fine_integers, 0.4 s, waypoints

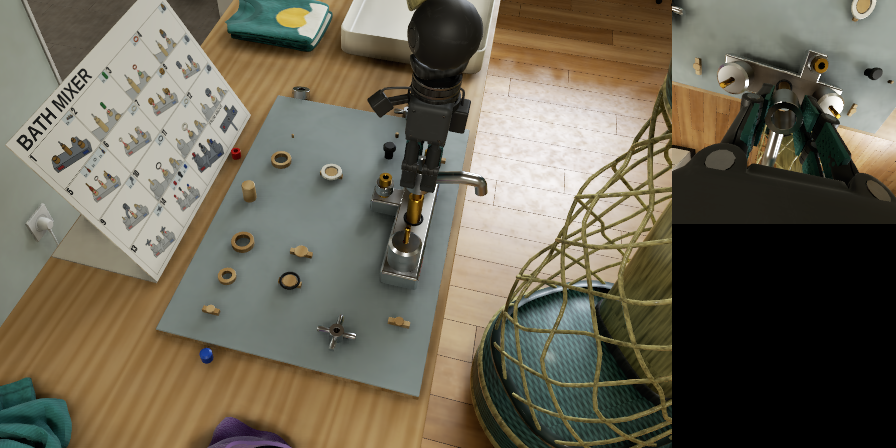R 542 -95 165, 0 -1 -100, -53 -85 0, 35. Camera 845 462 797, -18 -60 -78, -96 29 0
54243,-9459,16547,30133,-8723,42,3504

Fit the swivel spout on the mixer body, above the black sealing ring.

54222,-9505,14461,30166,-8720,28,2521
